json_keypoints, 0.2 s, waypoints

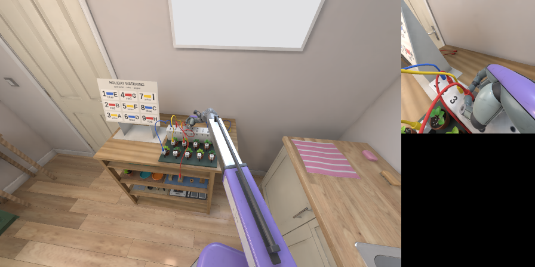R 734 548 1041, -50 54 -68, 81 57 -13, 0, tips 18 37 103, 19 59 104, 7 32 69, -7 28 63, -17 31 55. Base. Head 18 43. Camera 36 199 1686, 70 23 -68, 31 -95 0
{"arm": {"points": [793.7, 482.5, 1122.5, 726.0, 542.0, 1042.6, 742.1, 553.5, 1040.0], "thumb": [17.6, 37.0, 103.3], "index": [18.7, 59.0, 104.0], "middle": [6.9, 32.4, 69.5], "ring": [-7.5, 28.4, 63.0], "little": [-16.8, 30.6, 55.4]}, "base": [0.0, 0.0, 0.000], "head": [0.320, 0.744]}

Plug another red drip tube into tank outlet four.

{"arm": {"points": [797.5, 477.5, 1120.5, 729.4, 536.7, 1040.7, 746.2, 548.6, 1037.9], "thumb": [19.0, 49.0, 96.2], "index": [21.3, 47.0, 95.9], "middle": [6.9, 32.6, 69.2], "ring": [-7.8, 28.6, 61.5], "little": [-16.8, 30.6, 57.4]}, "base": [-0.4, 0.0, 0.000]}
